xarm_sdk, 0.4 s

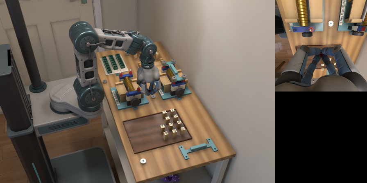R 456 -106 149, 7 -1 -100, 69 -72 5, 9, tips 0 -14 156, 15 0 156, 0 15 156, -14 0 156. Base. Camera 52 -1112 1141, 24 70 -68, 95 -32 0
arm.set_servo_cartesian([456.5, -105.9, 149.4, 177.0, -2.4, 43.6])
arm.set_gripper_position(49)
arm.move_thumb(0.0, -13.7, 156.1)
arm.move_index(14.5, 0.0, 156.3)
arm.move_middle(0.0, 14.5, 156.1)
arm.move_ring(-13.7, 0.0, 156.3)
base.move(0.0, 0.0, 0.0)

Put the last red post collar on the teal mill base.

arm.set_servo_cartesian([383.8, -43.5, 169.1, 177.7, -2.1, 43.6])
arm.set_gripper_position(0)
arm.move_thumb(0.0, -1.7, 150.1)
arm.move_index(-4.5, 0.0, 144.3)
arm.move_middle(0.0, -4.5, 145.1)
arm.move_ring(5.4, 0.0, 145.3)
